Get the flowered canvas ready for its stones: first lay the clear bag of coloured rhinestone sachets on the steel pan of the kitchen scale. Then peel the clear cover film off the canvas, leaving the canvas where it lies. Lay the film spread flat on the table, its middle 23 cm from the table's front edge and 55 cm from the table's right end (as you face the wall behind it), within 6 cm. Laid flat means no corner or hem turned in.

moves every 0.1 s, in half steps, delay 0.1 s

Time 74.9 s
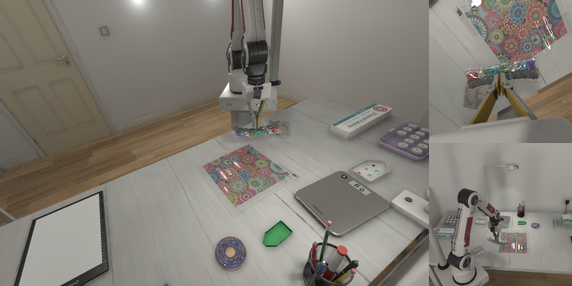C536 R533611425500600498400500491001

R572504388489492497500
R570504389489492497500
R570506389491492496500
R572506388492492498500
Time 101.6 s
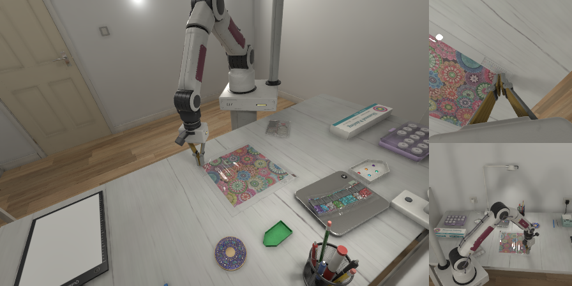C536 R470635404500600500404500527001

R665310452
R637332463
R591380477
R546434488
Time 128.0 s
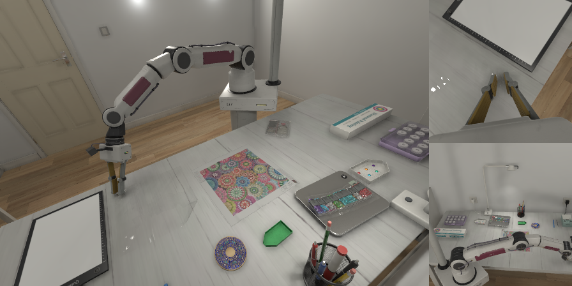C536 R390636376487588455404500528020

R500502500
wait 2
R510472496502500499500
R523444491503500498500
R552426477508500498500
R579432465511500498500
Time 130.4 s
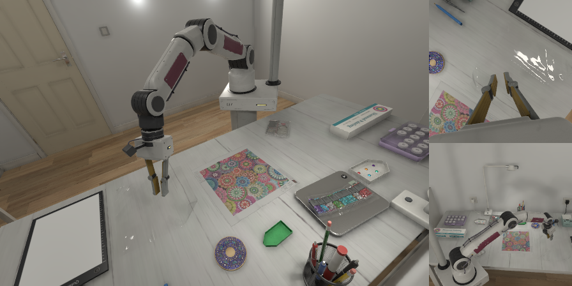C536 R442619356491595470404500528020

R616496459
R624494457
R624496457
R624498457
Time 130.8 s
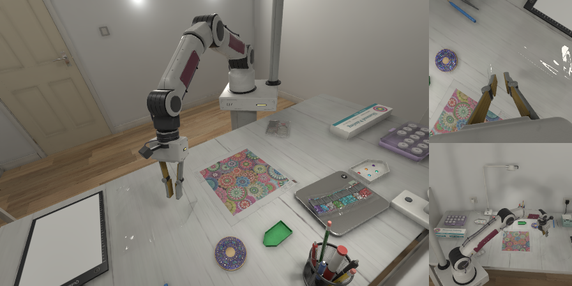C536 R457619351491595470404500528020

R624500457
R625506458
R623518459
R618534463
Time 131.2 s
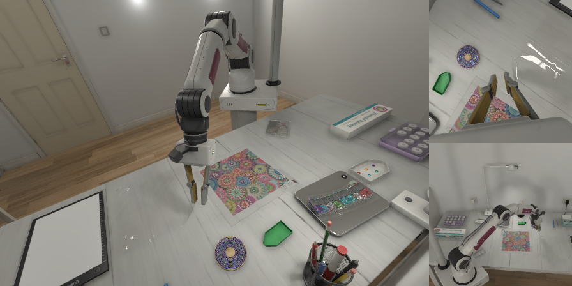C536 R477618344491595470404500528020

R601552466
R582562473
R552570485
R528568492
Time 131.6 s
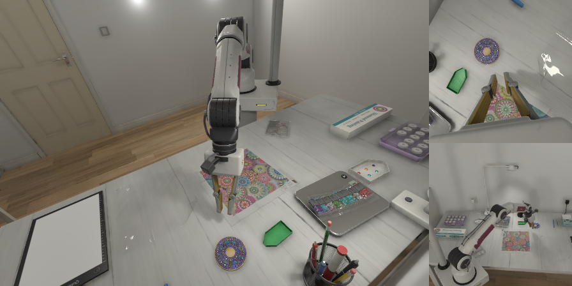C536 R495626338491595470404500528020

R510556496
R502540499
hold
R501510502
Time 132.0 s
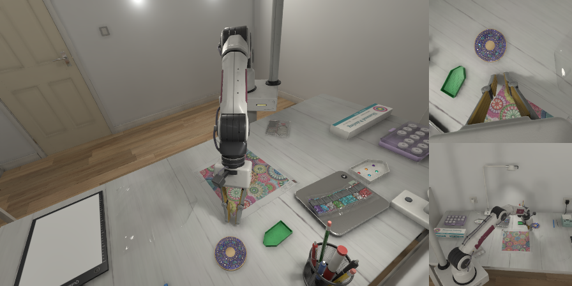C536 R499636337491595470404500528020

R504504510
R505502520
R509502530
R511502533
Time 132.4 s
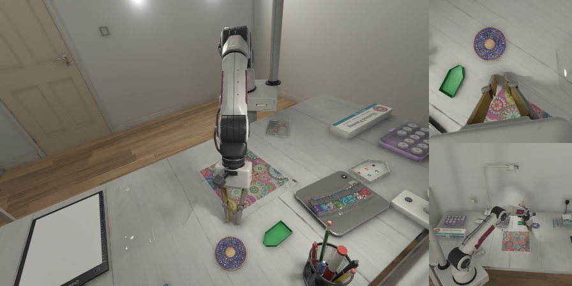C536 R499636338491595470404500528020

R511502533
R512502530
R508502521
hold
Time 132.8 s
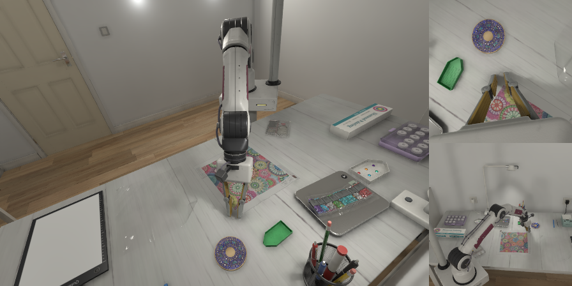C536 R500636343491595469404500528020

hold
hold
R497472502
R489442502500500500508
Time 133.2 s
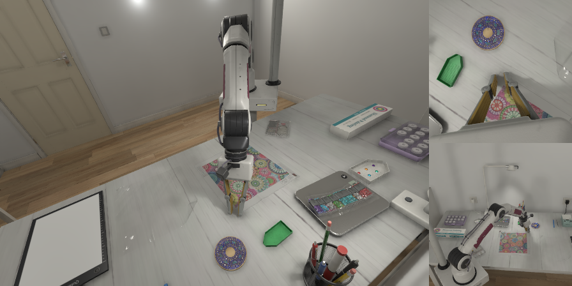C536 R501636345491595470404500528020

R466418502
R444414504500500500518
R420420507
R405428509502502499524
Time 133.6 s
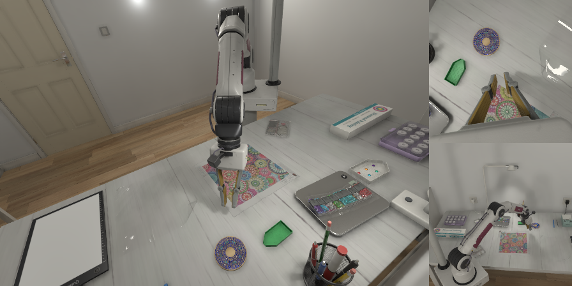C536 R495624345491595469404500528021

R392448512
R385466515503500501505
R379484518503500501500
R384494518
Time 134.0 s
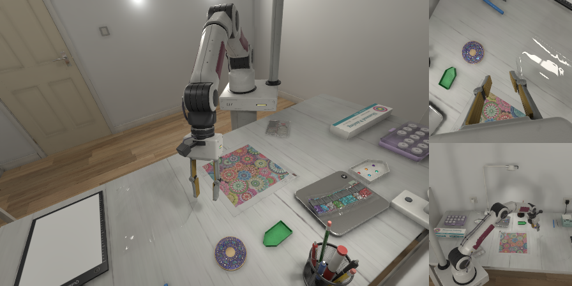C536 R478616347491595470404500528050

R417498514502500499500
R456500508
hold
hold
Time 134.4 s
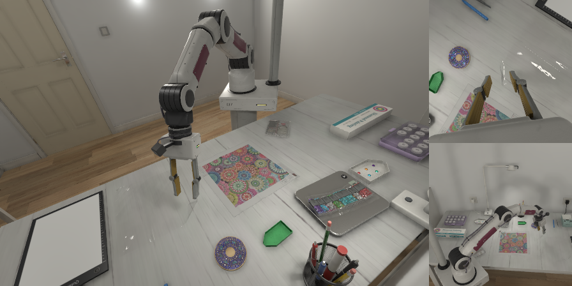C536 R465615349492596471404501528050

hold
hold
R501524497500502500500
R500548496499506498500
R500568496497508499500
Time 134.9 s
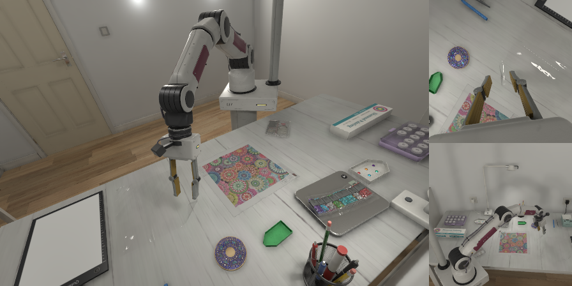C536 R465617349492596472404500529050

R499572494497508499500
R500574496497508499500
R500570496497506499500
R501550497
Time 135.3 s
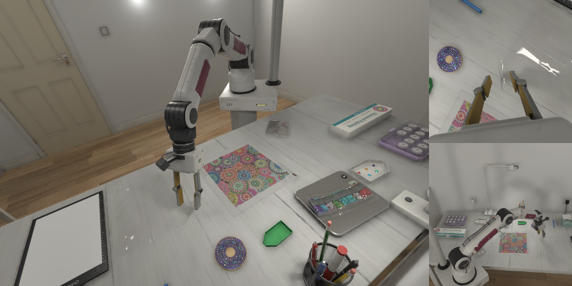C536 R464629348491595471406501533050

R501528497497502499500
hold
R500502500500502500460
R498500501500500500460
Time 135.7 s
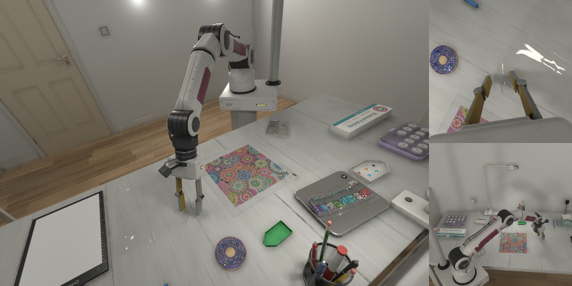C536 R464634348491595470406502534050

R500500500500500500460
R500498500500500500460
R500498500500500500479
hold
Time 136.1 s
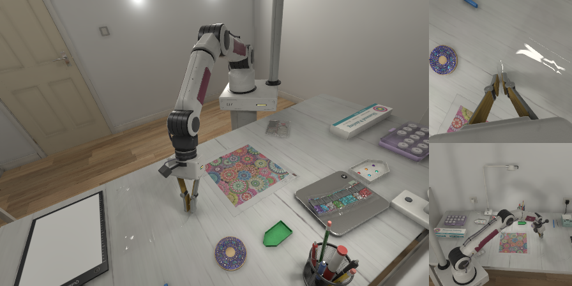C536 R464634348491595470406502535009

hold
hold
hold
hold
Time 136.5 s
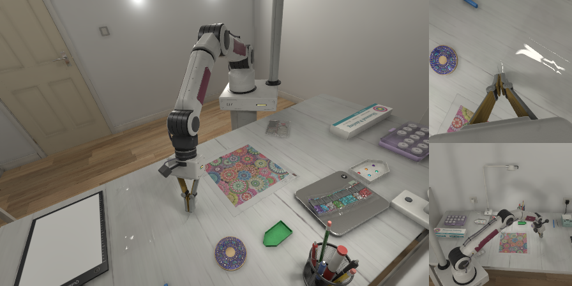C536 R464634348491595470406502534001

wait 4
R494474501
R487448506
R480420510498500501500
R480408513498498501500
R476394515497498502500
